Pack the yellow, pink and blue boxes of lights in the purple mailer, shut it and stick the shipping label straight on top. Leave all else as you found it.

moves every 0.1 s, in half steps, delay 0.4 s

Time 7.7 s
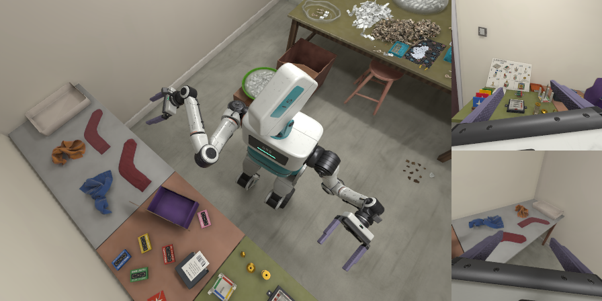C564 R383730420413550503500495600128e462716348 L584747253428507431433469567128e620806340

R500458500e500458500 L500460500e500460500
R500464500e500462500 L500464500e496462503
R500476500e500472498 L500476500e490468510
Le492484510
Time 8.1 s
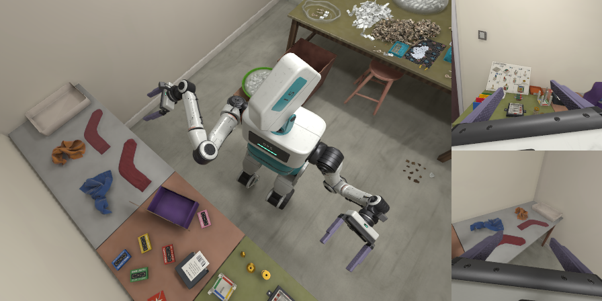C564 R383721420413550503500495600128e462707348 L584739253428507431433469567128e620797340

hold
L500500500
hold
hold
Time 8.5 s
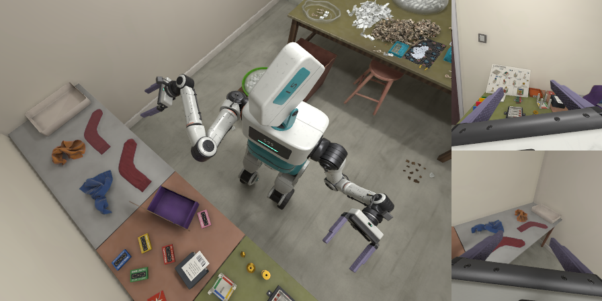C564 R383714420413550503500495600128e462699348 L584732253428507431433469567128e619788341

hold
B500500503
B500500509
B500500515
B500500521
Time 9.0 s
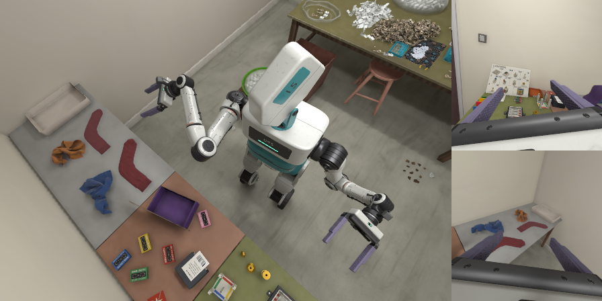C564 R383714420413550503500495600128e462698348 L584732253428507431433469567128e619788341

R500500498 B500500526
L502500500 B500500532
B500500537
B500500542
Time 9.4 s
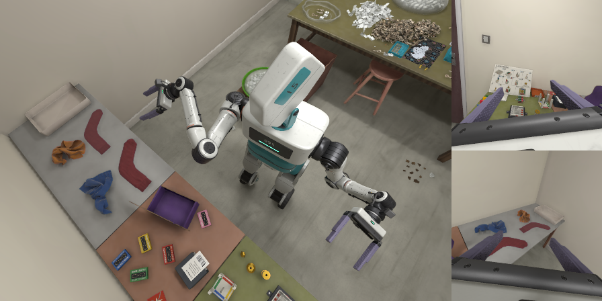C564 R382714414413550500497495600128e463698346 L589732254430507429431469565128e620788343

B500500547
R500498498 B500500552
L502500502 B500500557
B500500561
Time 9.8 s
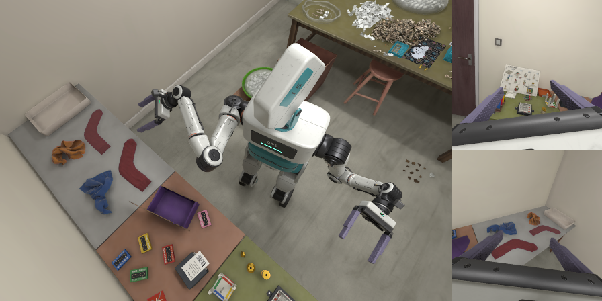C564 R380714396414550491487495599128e468699337 L603732259438507422424469557128e624788350

R502500500 B500500564
B500500568
R500500500 B500500571
B500500574
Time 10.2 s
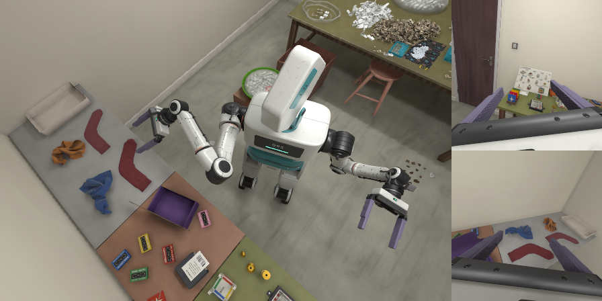C564 R382714367416550476470495595128e477699325 L624732270452507413416469544128e630788363

R500500500 B500500577
B500500579
B500500580
B500500581
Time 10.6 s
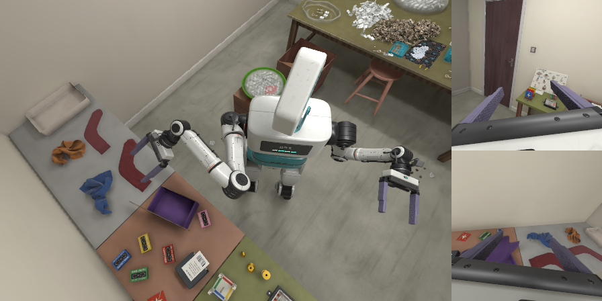C564 R390714332423550459451495587128e493699311 L649732288472507404408469525128e634788380

B500500583
B500500584
B500500583
B500500583
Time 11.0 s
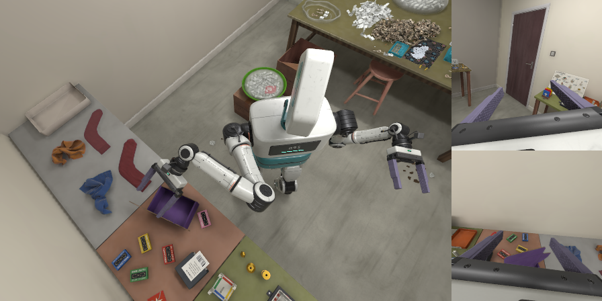C564 R413714290438550440429495570128e520699298 L673732320499507400405469499128e633788406

R500500500 B500500582
B500500581
B500500580
B500500578
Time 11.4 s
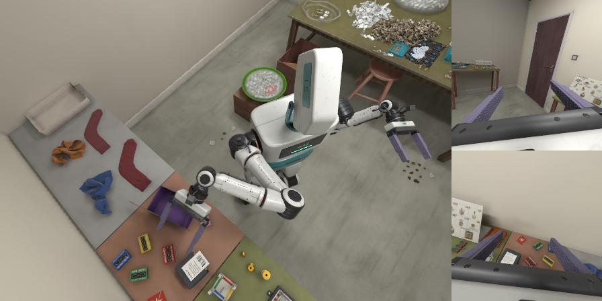C564 R439714262453550427415495552128e539699294 L686732349522507403408469477128e628788422

B500500575
B500500573
B500500570
B500500566
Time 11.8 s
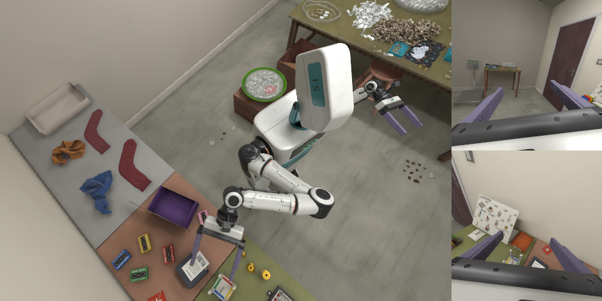C564 R475714238473550418404495529128e563699294 L692732385546507411417469455128e618788441

B500500562
R498500500 B500500559
B500500555
B500500550
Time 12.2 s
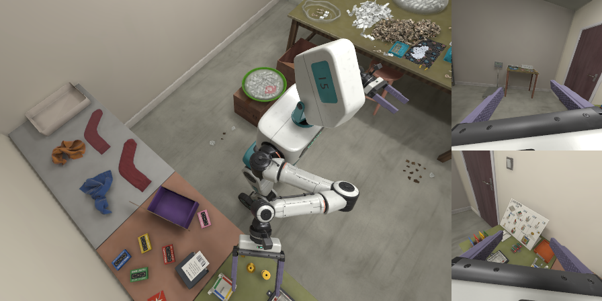C564 R511714225492550414400495507128e585699300 L689732417564507424429469437128e605788455

B500500545
L502500498 B500500539
B500500534
R498500500 B500500529
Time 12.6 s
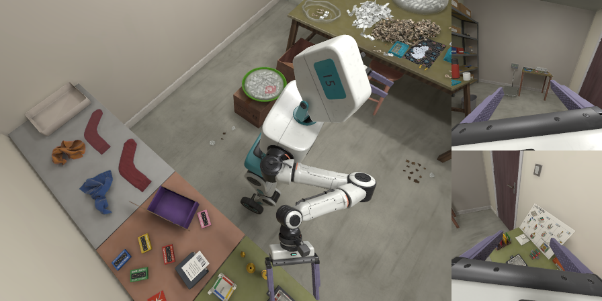C564 R541714221507550414401495489128e601699308 L683732441577507436441469426128e592788464

B500500524
B500500518
R498500498 L500498498 B500500512
B500500506
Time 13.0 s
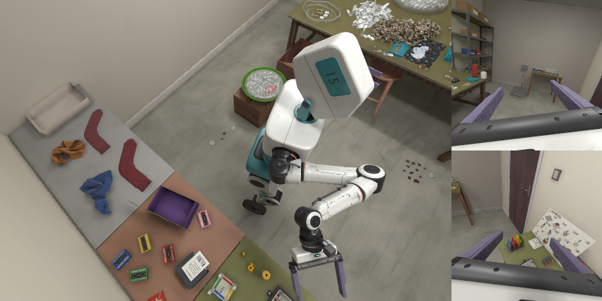C564 R561714221517550415403495477128e611699315 L676732456584507446450469419128e582788469

R500500500 B498500502
B492500500
L500500500 B483500499
B474500500
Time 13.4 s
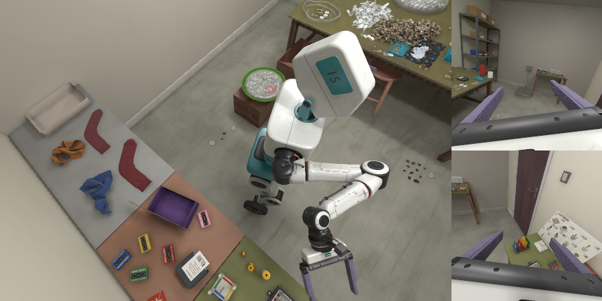C564 R569714222522550416404495472128e615698318 L672732462586507450454468417128e578788471

B465500500
B458500500
B451500500
B445500500
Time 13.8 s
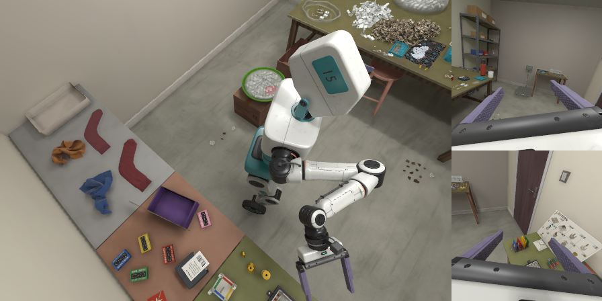C564 R564714224522550416404495472128e612698319 L668732464586507450454469417128e574788472

B440500500
B437500500
B435500499
B433500499
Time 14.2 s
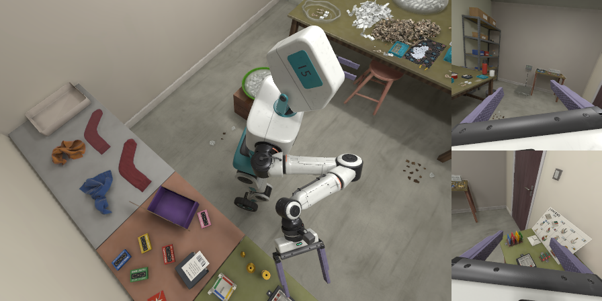C564 R546714230522550416404495472128e595698326 L649732471586507450454469417128e557788478

B432500500
B433500500
B436500500
B439500500
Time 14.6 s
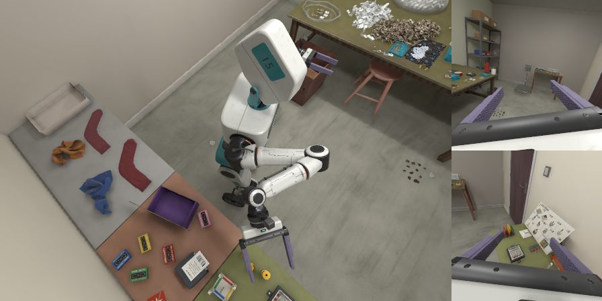C564 R518714240522550416404495472128e569698335 L623732480586507450454469417128e531788488

B443500500
B449500500
B455500500
B462500499
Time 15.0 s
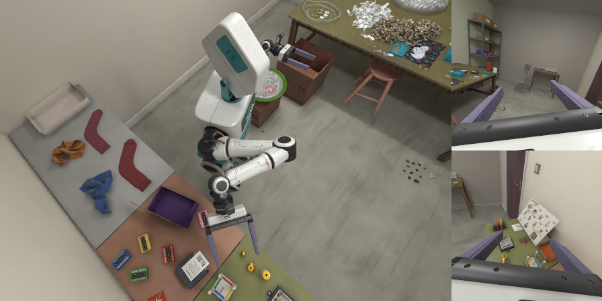C564 R490714251522550416404495472128e541698346 L595732491586507450454469417128e503788498

B470500499
B478500500
B487500500
hold
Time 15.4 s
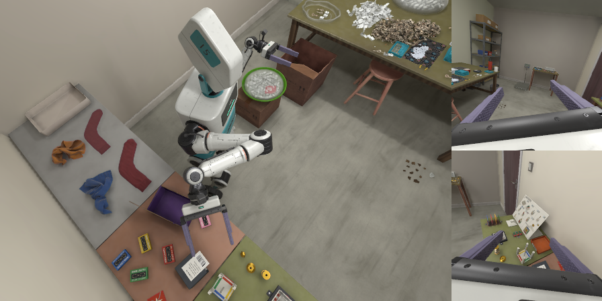C564 R470714258522550416404495472128e519698354 L574732498586507450454469417128e481788506

B500500495
B501500486
B500500476
R496500499 B499500468
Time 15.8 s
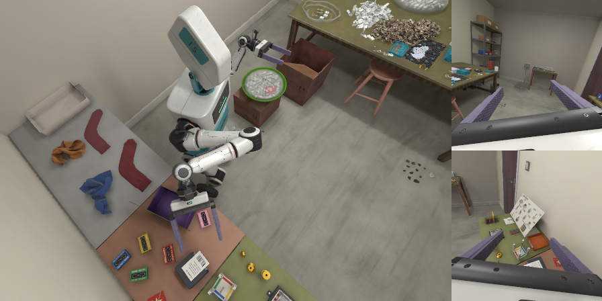C564 R461714261522550416404496472128e509698357 L566732501586507450454469417128e471788510

L500500498 B499500459
B500500451
L502500498 B500500444
R498500500 B500500438
